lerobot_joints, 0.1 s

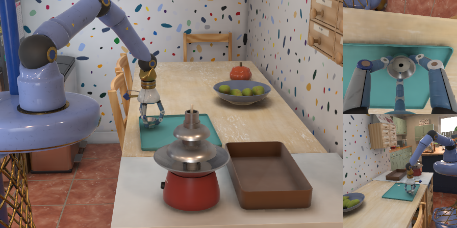R joints -64 65 -18 84 27 35 -32, 381 413 27, 1 0 -100, 42 91 0, 39, tips 0 -25 145, 25 16 146, -25 14 146. Torso joints 589. Base. Camera 420 -1446 717, 3 94 -33, 100 -3 -1
{"j1.pos": -64.2, "j2.pos": 64.6, "j3.pos": -17.7, "j4.pos": 84.1, "j5.pos": 27.4, "j6.pos": 35.5, "j7.pos": -31.7, "grip.pos": 28, "thumb_x.pos": 0.0, "thumb_y.pos": -24.7, "thumb_z.pos": 145.4, "index_x.pos": 25.0, "index_y.pos": 15.7, "index_z.pos": 145.9, "middle_x.pos": -24.5, "middle_y.pos": 14.5, "middle_z.pos": 145.6, "t1.pos": 589.3, "forward.pos": 0.0, "left.pos": 0.0, "turn_left.pos": 0.0}

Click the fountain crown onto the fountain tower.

{"j1.pos": -64.4, "j2.pos": 60.5, "j3.pos": -18.4, "j4.pos": 86.6, "j5.pos": 26.4, "j6.pos": 37.0, "j7.pos": -31.6, "grip.pos": 17, "thumb_x.pos": 0.0, "thumb_y.pos": 0.0, "thumb_z.pos": 132.6, "index_x.pos": -7.3, "index_y.pos": -4.4, "index_z.pos": 125.5, "middle_x.pos": 7.2, "middle_y.pos": -4.1, "middle_z.pos": 125.4, "t1.pos": 589.5, "forward.pos": 0.1, "left.pos": 0.1, "turn_left.pos": 0.0}
